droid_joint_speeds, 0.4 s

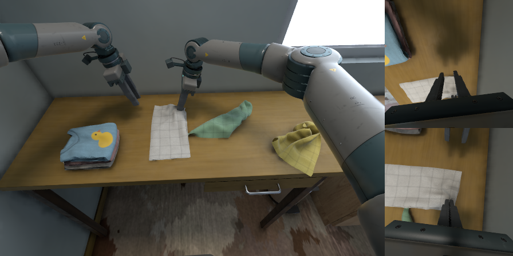R joints 86 11 -98 62 -78 68 -40, 733 19 868, -1 28 -96, 100 -3 -2, 2. L joints 99 31 -112 73 -66 67 -55, 730 194 921, 0 -25 -97, 100 0 0, 30. Torso joints 695. Base. Head -3 49. Camera 135 -3 1417, 65 -3 -76, -5 -100 0

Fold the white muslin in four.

[0.02, -0.21, -0.11, -0.21, -0.07, 0.15, 0.06, 0.87, 0.00, 0.00, 0.00, 0.00, 0.00, 0.00, 0.00, 0.76, 0.000, 0.000, 0.000, 0.000, 0.00, 0.00]
